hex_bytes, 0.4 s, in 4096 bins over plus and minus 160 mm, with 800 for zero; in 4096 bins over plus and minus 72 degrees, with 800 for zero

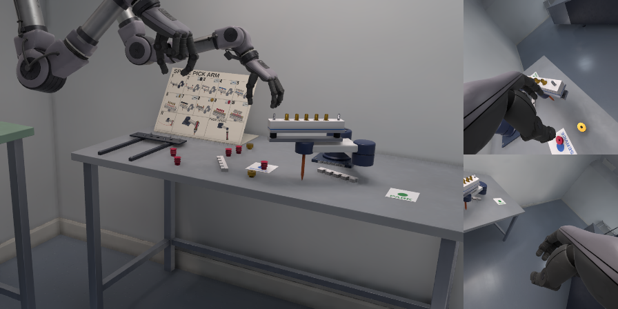R -124 156 1210, 1 100 0, 98 0 -21, 32, tips 15 23 124, 23 71 125, 5 71 125, -11 40 66, -27 37 59. L 109 316 1690, 0 100 -2, -87 1 49, 69, tips 15 -5 124, 24 -89 125, 5 -90 125, -15 -90 122, -37 -89 109. Base. Camera 564, 1 28 96, 100 -3 0

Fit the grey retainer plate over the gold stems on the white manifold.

800800800800800800A978008008008008008008008008008008008008008008006E1BCC90480981367B459800800800800800800800800800800800800800800800800800800
